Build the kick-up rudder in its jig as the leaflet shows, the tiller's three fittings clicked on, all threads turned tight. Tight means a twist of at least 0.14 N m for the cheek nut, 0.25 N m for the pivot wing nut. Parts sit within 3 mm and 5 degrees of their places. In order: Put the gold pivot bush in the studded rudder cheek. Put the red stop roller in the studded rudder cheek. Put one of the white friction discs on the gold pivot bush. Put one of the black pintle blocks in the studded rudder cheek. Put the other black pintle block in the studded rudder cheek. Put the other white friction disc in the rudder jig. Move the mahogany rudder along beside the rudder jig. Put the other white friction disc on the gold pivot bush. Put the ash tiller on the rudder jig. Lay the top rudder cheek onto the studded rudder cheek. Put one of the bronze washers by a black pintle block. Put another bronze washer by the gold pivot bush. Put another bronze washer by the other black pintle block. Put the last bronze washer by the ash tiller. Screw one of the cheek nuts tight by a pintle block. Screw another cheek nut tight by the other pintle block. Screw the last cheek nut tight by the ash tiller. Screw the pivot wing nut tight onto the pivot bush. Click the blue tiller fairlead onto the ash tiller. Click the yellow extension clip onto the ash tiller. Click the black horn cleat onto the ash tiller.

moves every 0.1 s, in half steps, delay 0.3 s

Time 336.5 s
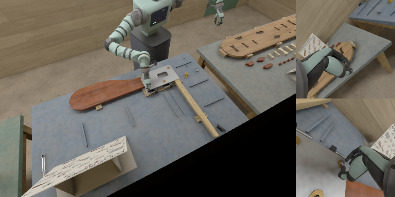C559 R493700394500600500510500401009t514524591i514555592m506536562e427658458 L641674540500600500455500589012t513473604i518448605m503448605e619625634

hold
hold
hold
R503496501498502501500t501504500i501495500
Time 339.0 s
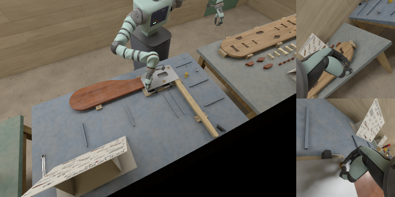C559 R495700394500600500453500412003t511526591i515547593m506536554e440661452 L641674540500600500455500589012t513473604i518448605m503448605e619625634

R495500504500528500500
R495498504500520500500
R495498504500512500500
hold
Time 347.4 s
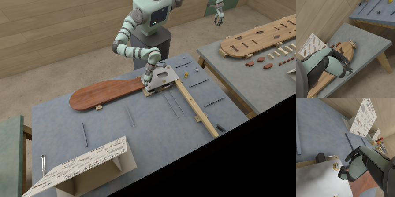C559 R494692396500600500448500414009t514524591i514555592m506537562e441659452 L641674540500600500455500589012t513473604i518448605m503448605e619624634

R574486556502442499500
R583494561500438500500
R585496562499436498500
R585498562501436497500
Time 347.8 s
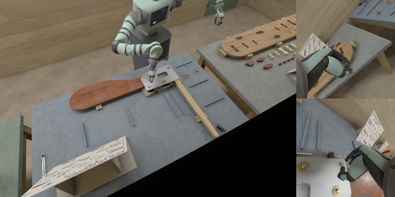C559 R508688406499600500485500401011t514522591i514556592m506537562e441660452 L641674540500600500455500589012t513473604i518448605m503448605e619624634

R584498563502436499500
R584496565502436499500
R586496564501436497500e549536497
R585498562501436497500e556538498
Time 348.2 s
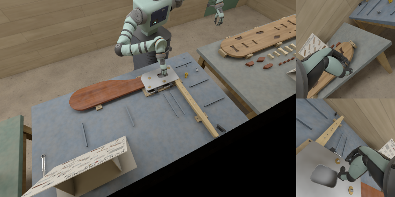C559 R524688418499600500528500404012t514522591i514556592m506537562e447665451 L641674540500600500455500589012t513473604i518448605m503448605e619624634

R585498562502436499500
R585498562502436499500
R584498563501436497500
R584502563501436497500
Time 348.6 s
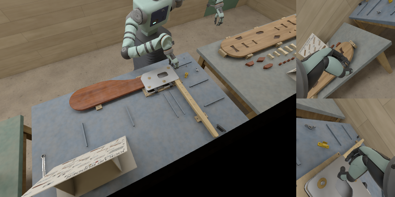C559 R546688434499600500574501433012t514522591i514556592m506537562e458672450 L641674540500600500455500589012t513473604i518448605m503448605e619625634

R583510561502438499500e576528513
R571530554502440499500
R553548540499446498500
R528552522499464498500
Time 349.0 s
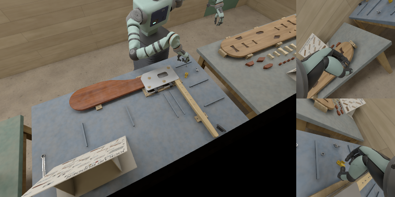C559 R562689446499600500595501470012t514522591i514556592m506537562e474676452 L641674540500600500455500589012t513473604i518448605m503448605e619624634

R507544510501482497500
R497524503
R496506500
R497498499500500500500
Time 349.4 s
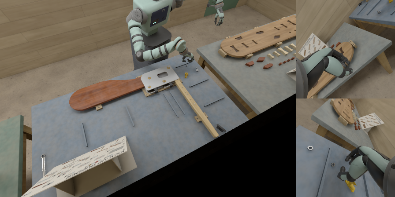C559 R570700451500600500600500498012t514522591i514556592m506537562e479683456 L641674540500600500455500589012t513473604i518448605m503448605e619624634

hold
R498498501
hold
hold
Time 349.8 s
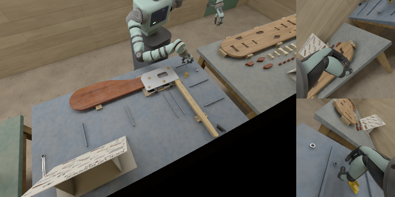C559 R570701451500600500600500499012t514522591i514556592m506537562e479684456 L641674540500600500455500589012t513473604i518448605m503448605e619624635

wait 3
R496498500
hold
R497496499
hold
hold
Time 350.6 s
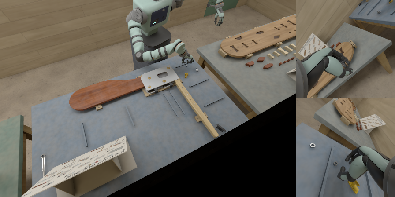C559 R570701451500600500600500499012t514522591i514556592m506537562e479684456 L641674540500600500455500589012t513473604i518448605m503448605e619625634

R506510508500520500500
R516524515500538500500
R513532514499538498500
R505532506497528499500
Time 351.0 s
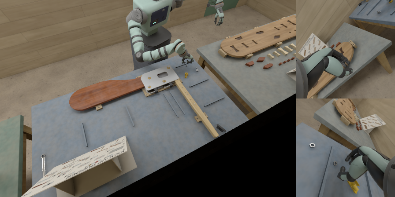C559 R571702451500600501600501492012t514522591i514556592m506537562e479685457 L641674540500600500455500589012t513473604i518448605m503448605e619624634

R499526503498516501500
R496522502
R496518502
R498514501
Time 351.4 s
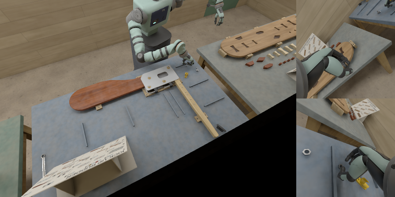C559 R573709453500600500596500471012t514522591i514556592m506537562e480689459 L641674540500600500455500589012t513473604i518448605m503448605e619625634

R498512501
hold
hold
R497508499t501502501i500497500
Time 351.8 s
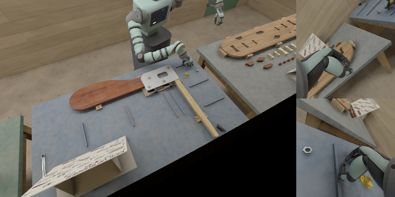C559 R573712453499600500596501470011t513523590i514556592m506537562e481690460 L641674541500600499455501589012t513473604i518448605m503448605e619624634

R498504501t501505501i500495500
R496502502t501505500e497512508
R496500502i501495500
R496498502i501495500
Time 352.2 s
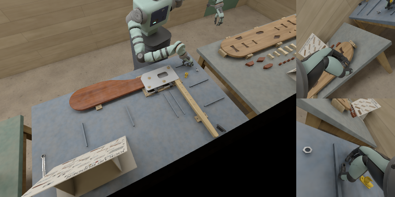C559 R573712453498600500596502471010t513523591i515554592m506537562e481690460 L641674540500600500455500589012t513473604i518448605m503448605e619625634

Ri501495500
Rt501498500i500498499
Rt502501498i501497497m500500498
R498494501t502504497i501495496m500500497
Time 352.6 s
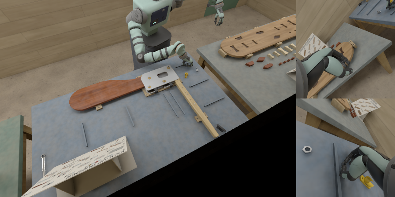C559 R573712453499600500596501471003t513527590i515549593m506537562e480691460 L641674540500600500455500589012t513473604i518448605m503448605e619624634

R496490502t502505498
R496484502t501506498i500495498m500500497
R498480501t500504499i500497499m500500497
R498478501t500503499
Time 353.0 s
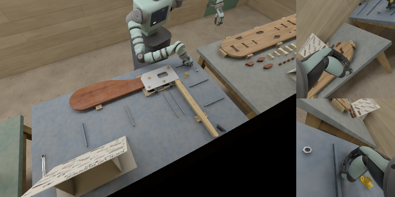C559 R573711453499600500596501471004t514527590i516548591m506537560e480690460 L641674540500600500455500589012t513473604i518448605m503448605e619624635

R498474501m500500497
R497460499
R495442498
R483428488500498500500
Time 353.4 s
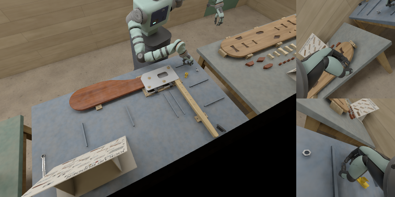C559 R573706453499600500596501471003t514527590i515548591m506537556e481688459 L641674540500600500455500589012t513473604i518448605m503448605e619624635

R470424472500494500500
R449440451502492499500
R431464435502492499500
R423482427500492500500e443496491
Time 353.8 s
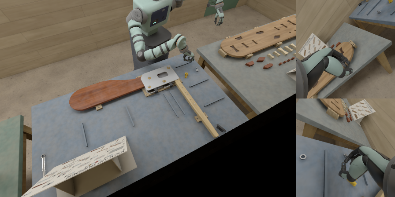C559 R568691449500600500596500473003t514527590i515548591m506537555e480680454 L641674540500600499455500589012t513473604i518448605m503448605e619624635

R422492426500492500500t501504498i501496498m500500499e446502498
R422496426500494500500t500505498i501495498e447498500
R423498427498494501500t500506498m500501498e452494500
R423500427499492503500i501494497e460494499
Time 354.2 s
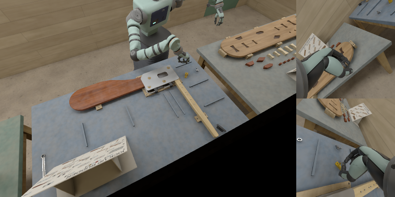C559 R554688434500600500598500479003t514527590i515548591m506537555e467677452 L641674540500600500455500589012t513473604i518448605m503448605e619625635

R422498426501492502500t501507497e467492500
R422498426500494500500t501508497i501493497
R426502430500494500500
R436516441498494501500
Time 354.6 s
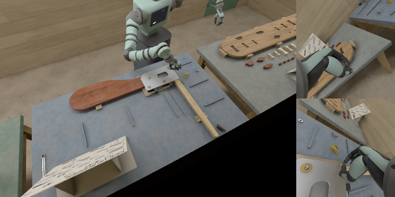C559 R537688417500600500599500485003t514527590i516548592m506538553e457676452 L641674540500600500455500589012t513473604i518448605m503448605e619625634

R451528454498496501500
R471534474498496501500
R490530492
R497516499t501507497
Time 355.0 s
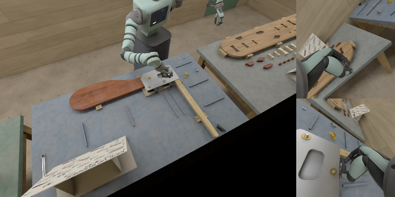C559 R523692404501600500599500489003t514527591i515548592m506538553e453675452 L641674540500600500455500589012t513473604i518448605m503448605e619625635

R499504503t501504498i501495498
R499500503i501496498m500499501
hold
Rm500499502
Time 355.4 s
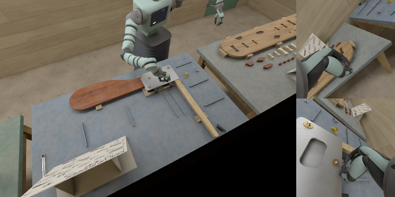C559 R522696402500600500600500490003t514527591i515548592m506538553e453677453 L641674540500600500455500589012t513473604i518448605m503448605e619625634

Rt500504498
hold
hold
hold
hold
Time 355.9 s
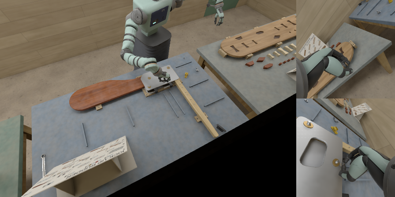C559 R522697402500600500599500490003t514527591i516548592m506537555e453677453 L641674540500600500455500589012t513473604i518448605m503448605e619625634

R499496503
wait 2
R502498510503500503500
R504498518506500504500
R503498516503500503500
R504498514503500503500
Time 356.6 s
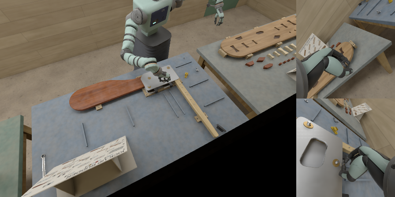C559 R522697403500600500599500490003t514527591i516548592m506537555e453677453 L641674540500600500455500589012t513473604i518448605m503448605e619625634

R501502508
R500506504
R499508503
R498510501i501495497
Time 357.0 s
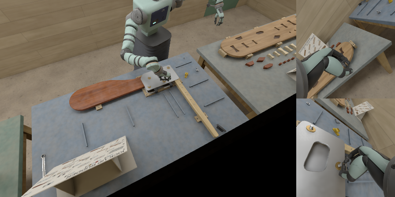C559 R523697406497600503599503490003t514527591i516548592m506537555e453677453 L641674540500600500455500589012t513473604i518448605m503448605e619625634

R498510501t501505499i501494497m500500499
R498508501500502500500i501493496
R498506501499516498500m500501498
R498504501500534500500t501506499i501493496e487516510
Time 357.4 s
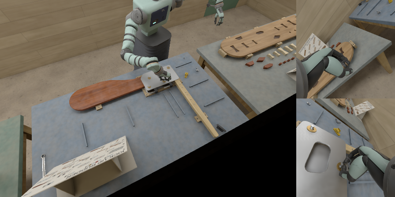C559 R523698406497600503599503490003t513527590i516548592m506537555e453677453 L641674540500600500455501589012t513473604i518448605m503448605e619625634

R497504499500562500500
R496504500500588500500
R495504502500598500500t502507498e477504508
R495502502500600500500
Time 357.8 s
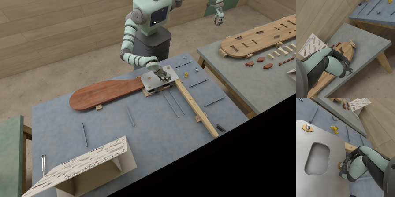C559 R523699406498600504593503463003t513527589i515547592m506538553e449679455 L641674540500600500455500589012t513473604i518448605m503448605e619625634

R495502504500600500500
R496502506498600501500e532500492
R496502506498600501500
R497502508498602501500
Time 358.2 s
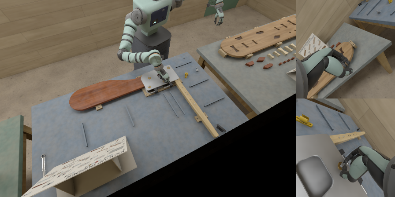C559 R522699406501600505551504414003t511528589i515548592m506538553e447678455 L641674540500600500454500589012t513473604i518448605m503448605e619624634

R500502509498602501500
R503502507498592501500e557452476
R502502505499558503500e529442478
R502502504501524502500t506503500i501495499
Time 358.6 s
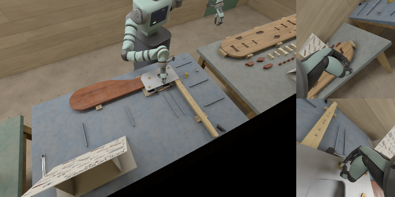C559 R521699406504600503477504403002t511528589i515548591m506538553e459677452 L641674540500600500455500589012t513473604i518448605m503448605e619624634

hold
Rt505504499m500499501
hold
hold
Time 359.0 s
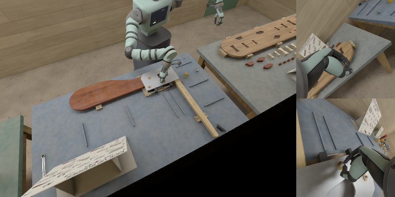C559 R521699407504600501444503417002t511528590i516547591m506538553e462669449 L641674540500600500455501589012t513473604i518448605m503448605e619625634

Rt502502499i500497499e504496498
Rt500499500i500499500m500501499
Ri500501500e502494499
Rt500498500i500502500
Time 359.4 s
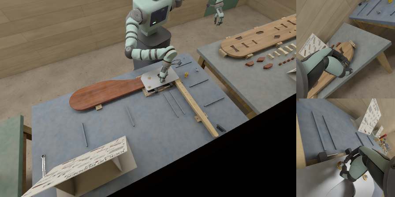C559 R521699407504600501444503417001t512528590i516547591m506537554e462668449 L641674540500600500455501589012t513473604i518448605m503448605e619625634

Rt501497500i500503500
Rt501497500i500503500
Rt501496501i500503501
Rt501496500
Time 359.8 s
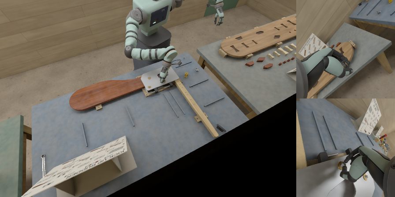C559 R521699407504600501444503417004t511527590i516549591m506538553e462667449 L641674540500600500454500589012t513473604i518448605m503448605e619625634

R496496502499500503500t501499500i500503500m500499502
R496498502498500505500t501501500i499502500m500499504e507490497
R492498506498500505500t501502501m500500505e498482496
R479496516t501502500m500500505e480474496
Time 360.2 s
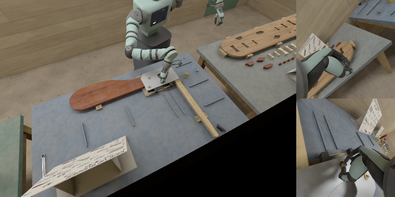C559 R522700407503600501444502417011t512522590i515553592m506538553e463667449 L641674540500600500455500589012t513473604i518448605m503448605e619624635

R477496508501496502500t502501500m500500505e479484498
R489498485501490502500
R511498471500486500500m499500503
R534498473500484500500
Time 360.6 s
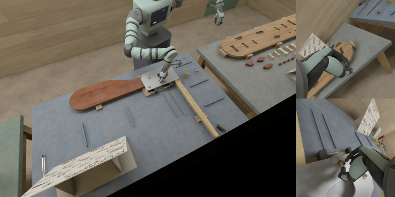C559 R518700408500600500445500417009t513524590i515554591m506537559e459663448 L641674540500600500455500589012t513473604i518448605m503448605e619624635

R537498494499484498500
R524500524499486498500t508502499
R496502535500486500500t508503498
R463498530500484500500t502501499
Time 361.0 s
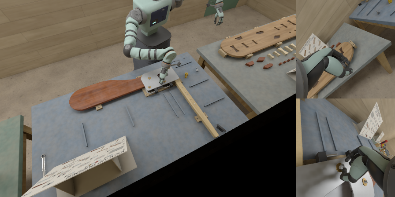C559 R522700405500600500454500411011t506522591i515554591m505537562e462666448 L640674541500600499455501589012t513473604i518448605m503448605e619625634

R458494508502484499500t501500500
R478494477502486499500
R511498462500484500500t499500501e522522501
R540500473500484500500e542526501
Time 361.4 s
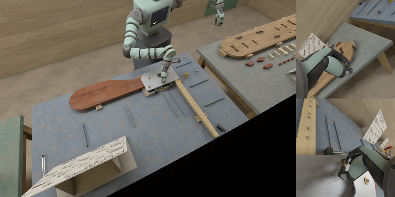C559 R520700409500600500465500406009t516525590i515556592m505537562e454665449 L642675540500600500455500589012t513473604i518448605m503448605e619624635

R539500498500484500500e529518500
R512498527498486501500t505504498
R479500536500486500500
R454494523499484498500t501500499
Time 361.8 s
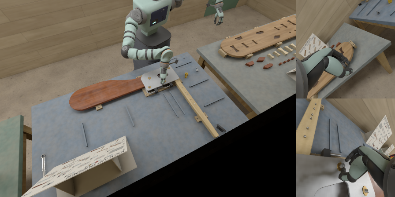C559 R523700405500600501477501403012t511521592i515555592m505537562e458669450 L641674541500600499455501589012t513473604i518448605m503448605e619625634

R460494499500484500500
R491496471500484500500
R524498465502484499500
R545498484500484500500
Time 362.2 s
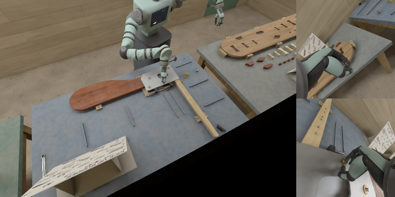C559 R519700409500600500489500401009t515525590i514556592m505537562e448669451 L641674540500600500455500589012t513473604i518448605m503448605e619625635

R535498508498484501500
R504498529500486500500t504504498
R473500532502486499500t501502499
R451498513499484498500t500501500
